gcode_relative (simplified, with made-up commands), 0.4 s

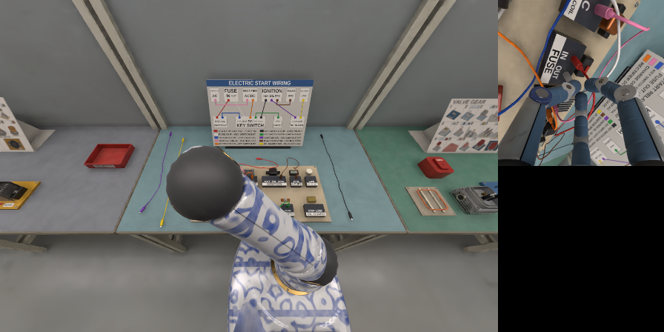R 435 267 105, 49 0 -87, 87 -4 49, 8, tips 0 -9 147, 12 7 146, -11 7 146. Base. Head 0 55. Camera 10 152 770, 57 0 -82, 0 -100 0

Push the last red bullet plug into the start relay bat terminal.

G91 G1 X42.7 Y-62.4 Z-5.2 A6.3 B17.7 C-17.4 S7.5
